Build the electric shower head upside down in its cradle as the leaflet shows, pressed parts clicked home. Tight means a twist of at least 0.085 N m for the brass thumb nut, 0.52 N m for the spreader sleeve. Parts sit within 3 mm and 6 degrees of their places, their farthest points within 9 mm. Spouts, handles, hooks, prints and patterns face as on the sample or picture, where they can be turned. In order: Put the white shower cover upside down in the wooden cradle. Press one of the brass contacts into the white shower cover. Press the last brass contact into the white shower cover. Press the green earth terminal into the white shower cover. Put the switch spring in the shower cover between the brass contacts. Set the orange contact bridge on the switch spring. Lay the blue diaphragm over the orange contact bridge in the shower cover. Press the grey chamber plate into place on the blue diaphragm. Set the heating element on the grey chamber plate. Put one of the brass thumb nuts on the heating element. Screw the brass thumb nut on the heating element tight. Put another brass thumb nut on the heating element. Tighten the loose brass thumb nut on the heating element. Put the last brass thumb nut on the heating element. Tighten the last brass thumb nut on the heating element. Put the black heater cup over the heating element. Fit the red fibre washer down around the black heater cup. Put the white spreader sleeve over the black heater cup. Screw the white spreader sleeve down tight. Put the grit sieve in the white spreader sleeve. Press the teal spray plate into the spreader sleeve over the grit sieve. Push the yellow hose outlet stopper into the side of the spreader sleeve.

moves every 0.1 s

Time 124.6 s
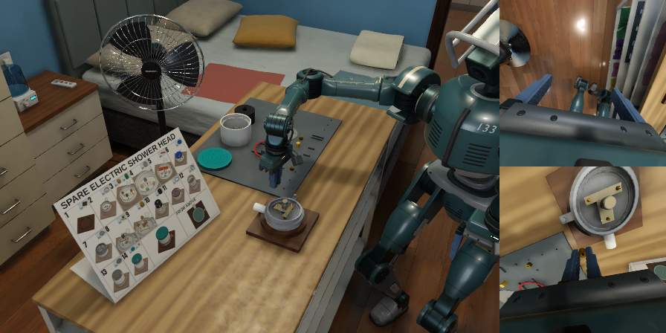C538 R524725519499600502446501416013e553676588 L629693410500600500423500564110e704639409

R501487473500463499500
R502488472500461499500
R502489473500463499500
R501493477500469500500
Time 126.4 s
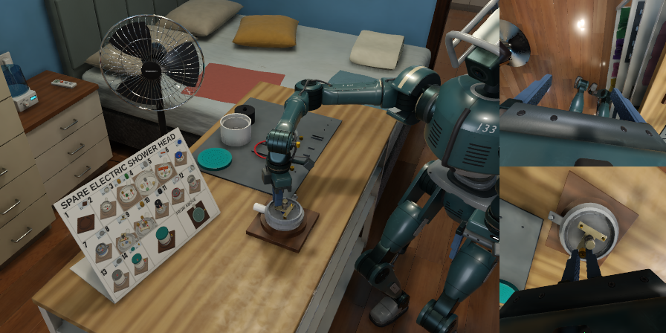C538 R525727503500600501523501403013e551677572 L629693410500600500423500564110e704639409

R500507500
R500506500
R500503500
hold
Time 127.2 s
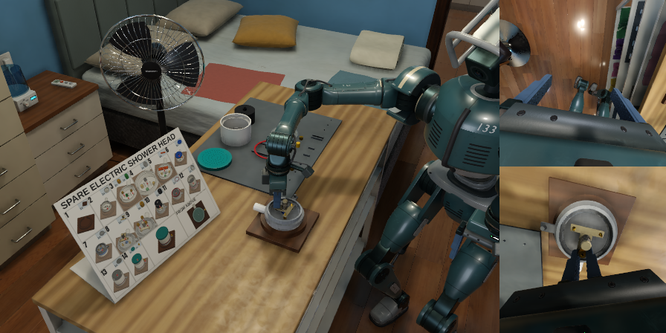C538 R525729503500600501486501401013e551677572 L629693410500600500423500564110e704639409

R500501500500551501500
R500501499500551501500
R500501499500550501500
R500500499500551500500
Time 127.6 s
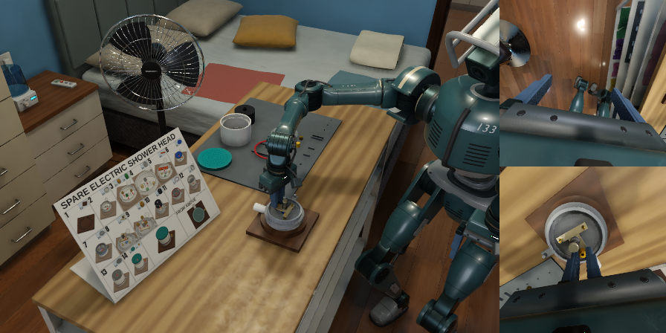C538 R525729503500600501423500436013e551678572 L629693410500600500423500564110e704639409

R500500499500547500510
R500500499500529501507
R500500500500511501500
R500500500500502500500
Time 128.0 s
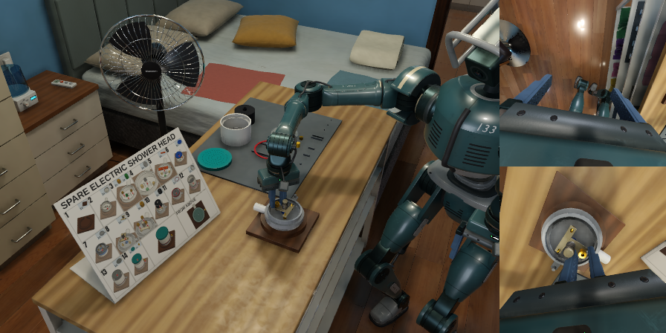C538 R525729502499600501406500467020e551678572 L629693410500600500423500564110e704639409

hold
R500499500
R500497501
R500494501
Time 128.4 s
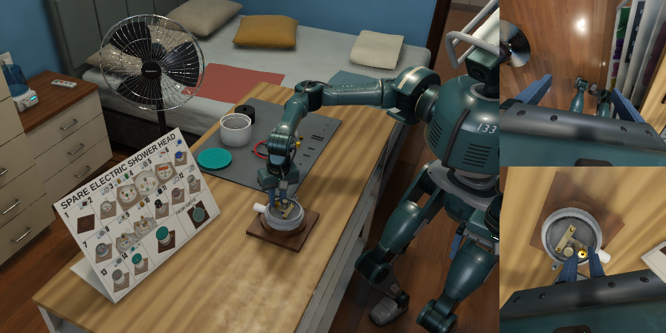C538 R525729503500600501406500467020e551678572 L629693410500600500423500564110e704639409

R500492500500500500487
R500494500
hold
R500500500
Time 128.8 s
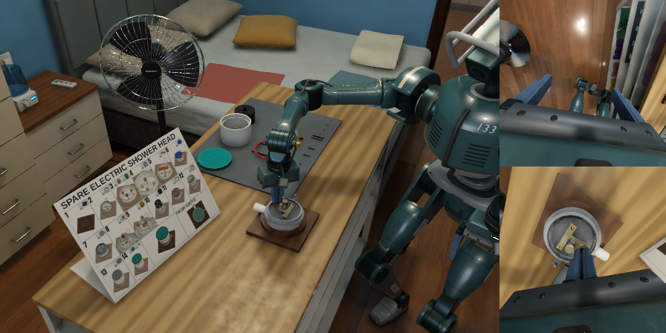C538 R525727503500600501405500467004e551677572 L629693410500600500423500564110e704639409

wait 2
R500501500
R500504500
R500507500500504500500
R500506500500524500500
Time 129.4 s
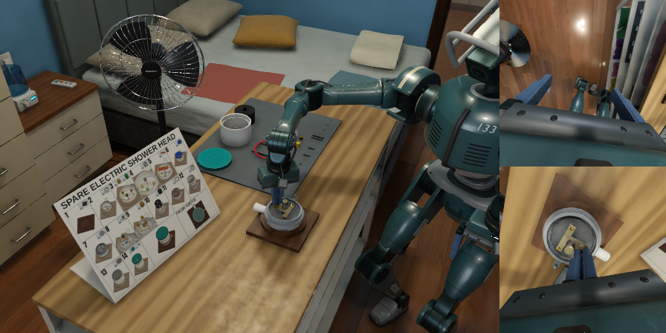C538 R525727503500600501405500469004e551677572 L629693410500600500423500564110e704639409

R500505500500547500500
R500505500501558501500
R500505500501560501500
R500505500500562501500e500500501
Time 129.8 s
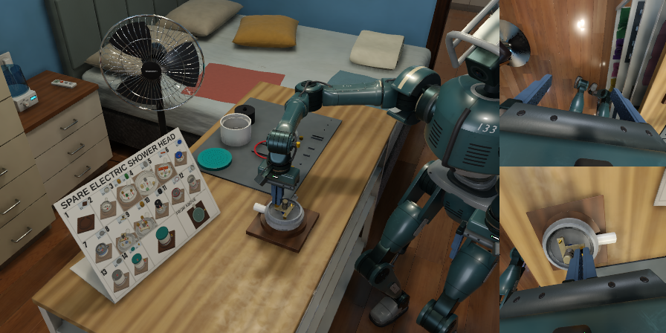C538 R525727503499600501415499552004e551678572 L629693410500600500423500564110e704639409

R499505500500562501500
R499505500500561500500
R499505500500561500500
R499505500500562501500
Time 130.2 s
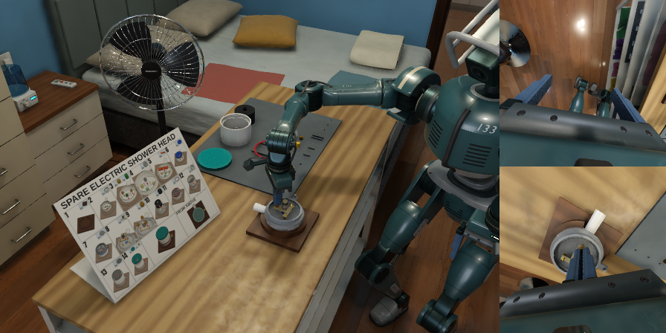C538 R525727503500600501475499597004e551678572 L629693410500600500423500564110e704640409

R499505500501562501500
R499505500501562501500
R499505500501561500500
R499505500500561500500
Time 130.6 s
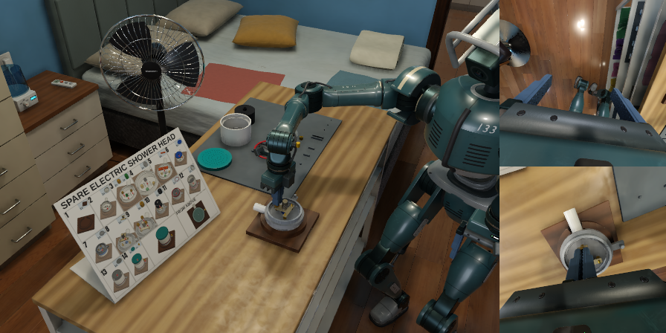C538 R525727502500600501568499574004e551679572 L629693410500600500423500564110e704640409

R499505501500562501500
R499505501501562501500e500501500
R499505501501558500500
R499505501500536500500
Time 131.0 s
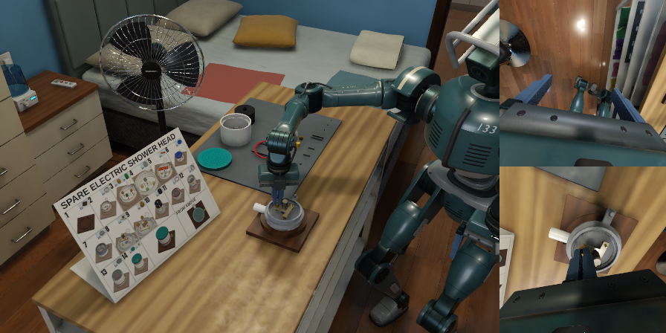C538 R525727502500600501600500507004e551679572 L629693410500600500423500564110e704640409

R499505501500515500500
R500505501501503500500
hold
hold
R500502501
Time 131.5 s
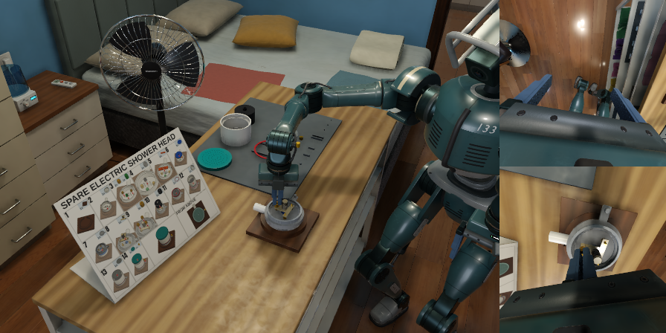C538 R525727502500600501600500495004e551680572 L629693410500600500423500564110e704640409

R500498501501496500500
R500498501500475500500
R500499500500453499500
R499500500500441499500
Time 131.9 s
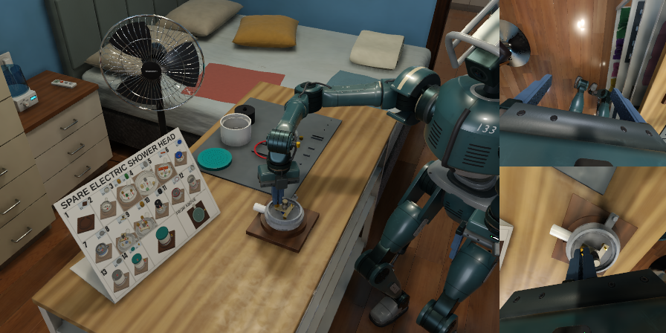C538 R525727503500600501596500529004e551679572 L629693410500600500423500564110e704640409

R500500500500439499500
R500500500500438500500
R500500500500438500500
R500500500500439499500
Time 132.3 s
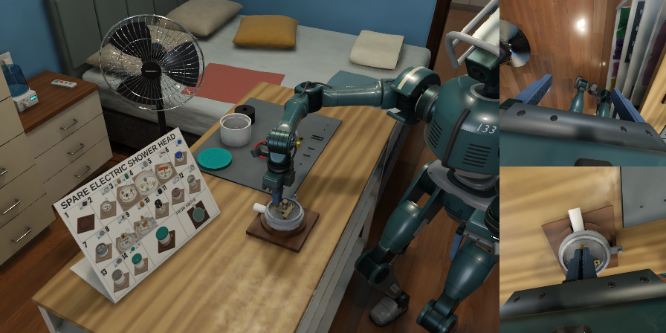C538 R525727503499600501537499593004e551679572 L629693410500600500423500564110e704640409

R500500500500439499500
R500500500500438499500e500496501
R500500500500439499500
R500500500500439499500
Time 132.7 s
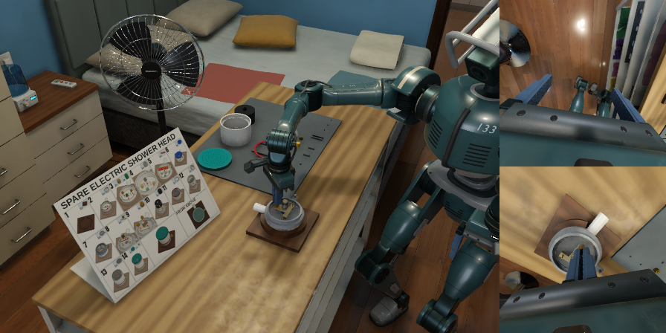C538 R525727503500600501451499587004e551678572 L629693410500600500423500564110e704639409

R500500500500439499500
R500500500500439499500
R500500500500439499500
R500500500500438499500
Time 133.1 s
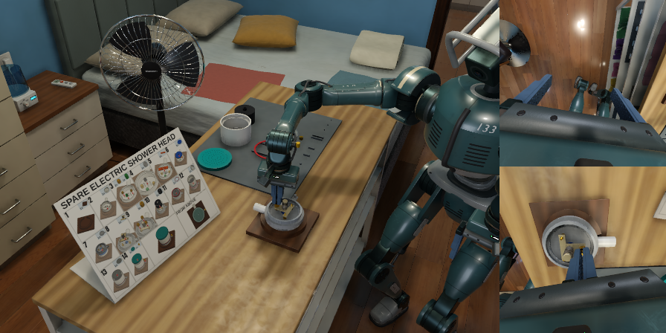C538 R525727503500600502401499517004e551678572 L629693410500600500423500564110e704639409

R500500500499438499500
R500500500499439499500
R500500500500439499500
R500500500500438500500
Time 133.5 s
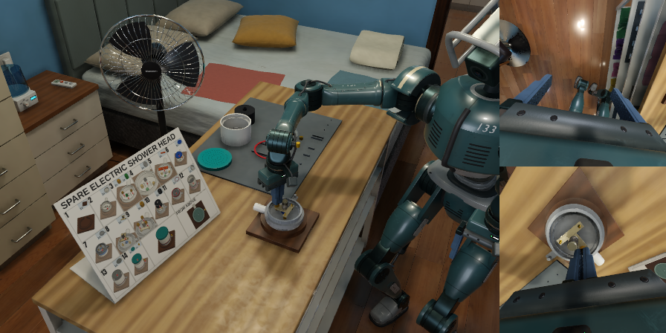C538 R525727503500600501418500442004e551677572 L629693410500600500423500564110e704639409

R500500500500439499500
R500500500500439499500e500495501
R500501499500442499500
R500503500500463500500
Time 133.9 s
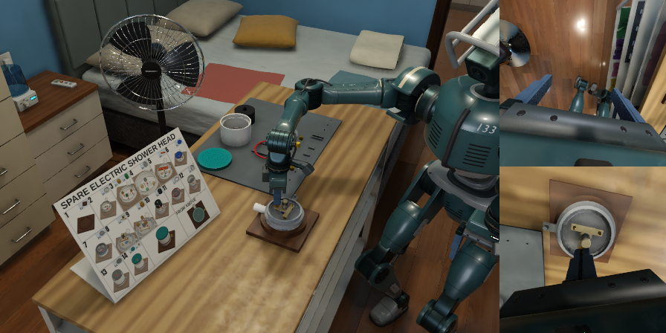C538 R525727502500600501503501400004e551676572 L629693410500600500423500564110e704640409

R500506500500490500500
R500505501500523500500
R500505501500548500500
R499505501501559500500
